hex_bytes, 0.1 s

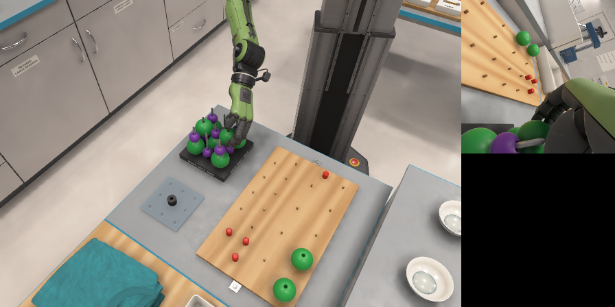R -7 749 654, -48 83 -28, 26 -17 -95, 44, tips 15 18 124, 24 78 126, 6 77 125, -10 43 56. Base. Camera 843, 0 79 62, 100 0 0

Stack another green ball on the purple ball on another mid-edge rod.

8047FF810800800800AE58027A880C801835807800830802800800800800800800
